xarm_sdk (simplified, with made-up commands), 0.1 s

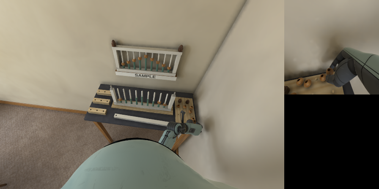R 404 -453 864, 58 -45 -68, -61 -79 0, 12, tips 20 35 149, 20 78 150, 8 53 84, -13 49 74. Base. Head -9 53. Camera 103 -12 1687, 60 -10 -79, -16 -99 0
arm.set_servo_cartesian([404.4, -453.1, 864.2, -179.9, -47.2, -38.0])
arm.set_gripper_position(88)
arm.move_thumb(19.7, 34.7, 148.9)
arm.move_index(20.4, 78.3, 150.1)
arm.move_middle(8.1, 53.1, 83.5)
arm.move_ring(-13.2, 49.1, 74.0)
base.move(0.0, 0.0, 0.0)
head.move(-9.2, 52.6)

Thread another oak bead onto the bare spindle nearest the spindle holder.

arm.set_servo_cartesian([421.1, -419.9, 882.2, -179.9, -47.2, -36.9])
arm.set_gripper_position(0)
arm.move_thumb(19.9, 38.4, 148.2)
arm.move_index(20.9, 75.3, 149.4)
arm.move_middle(8.0, 53.0, 83.3)
arm.move_ring(-13.2, 49.5, 73.6)
base.move(-0.1, 0.0, 0.0)
head.move(-9.1, 52.6)
